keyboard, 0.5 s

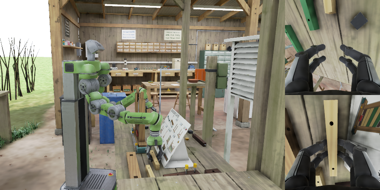R 79 636 1324, 0 100 0, 99 0 14, 21, tips 19 -19 147, 18 19 147, -18 19 147, -18 -19 147. L 94 569 2040, 40 91 6, -91 39 14, 37, tips 19 27 146, 18 -27 146, -18 -27 146, -18 28 146. Base. Camera 1364, 0 18 98, 100 -1 0

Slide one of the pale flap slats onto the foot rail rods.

R> r9 x19 thumb 0 23 -14 index 0 -35 -22 middle 0 -35 -22 ring 0 35 -22 L> x1
